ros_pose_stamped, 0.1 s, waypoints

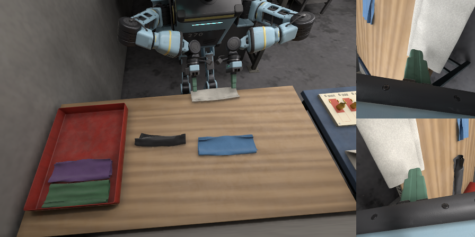R 514 -113 893, 74 0 -68, 68 -1 74, 0. L 518 97 892, 74 -2 -67, -67 1 -74, 0. Base. Camera 1097 -232 1597, -51 2 -86, 10 99 -4
right_pose: {position: {x: 0.5139, y: -0.1132, z: 0.8930}, orientation: {x: 0.653, y: 0.642, z: 0.285, w: 0.284}}
right_gripper: {position: 0.0000}
left_pose: {position: {x: 0.5175, y: 0.0967, z: 0.8918}, orientation: {x: -0.641, y: 0.652, z: -0.290, w: 0.283}}
left_gripper: {position: 0.0000}
base: {forward: 0.0000, left: 0.0000, turn_left: 0.000}

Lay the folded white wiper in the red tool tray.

right_pose: {position: {x: 0.5083, y: -0.1121, z: 0.9022}, orientation: {x: 0.656, y: 0.644, z: 0.278, w: 0.278}}
left_pose: {position: {x: 0.5023, y: 0.0986, z: 0.9017}, orientation: {x: -0.645, y: 0.656, z: -0.282, w: 0.274}}
left_gripper: {position: 0.0004}
base: {forward: -0.0003, left: 0.0000, turn_left: 0.000}
